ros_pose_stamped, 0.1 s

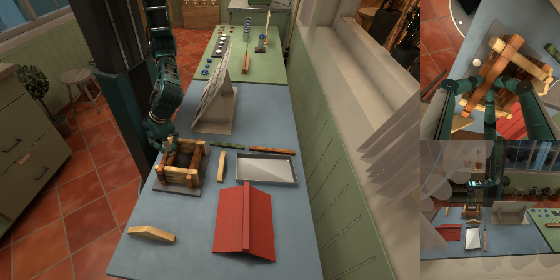R 168 -189 106, 12 4 -99, 95 28 12, 19, tips 0 -23 152, 14 8 151, -12 7 152. Base. Camera 524 -578 666, -31 63 -71, 91 41 -3
pose: {position: {x: 0.1676, y: -0.1891, z: 0.1059}, orientation: {x: 0.596, y: 0.800, z: 0.050, w: 0.037}}
gripper: {position: 0.0192}
thumb: {thumb_x: 0.0000, thumb_y: -0.0232, thumb_z: 0.1523}
index: {index_x: 0.0139, index_y: 0.0080, index_z: 0.1514}
middle: {middle_x: -0.0125, middle_y: 0.0072, middle_z: 0.1519}
base: {forward: 0.0000, left: 0.0000, turn_left: 0.000}

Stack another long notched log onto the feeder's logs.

pose: {position: {x: 0.1677, y: -0.1886, z: 0.1052}, orientation: {x: 0.596, y: 0.800, z: 0.051, w: 0.037}}
gripper: {position: 0.0199}
thumb: {thumb_x: 0.0000, thumb_y: -0.0242, thumb_z: 0.1523}
index: {index_x: 0.0149, index_y: 0.0080, index_z: 0.1514}
middle: {middle_x: -0.0135, middle_y: 0.0072, middle_z: 0.1519}
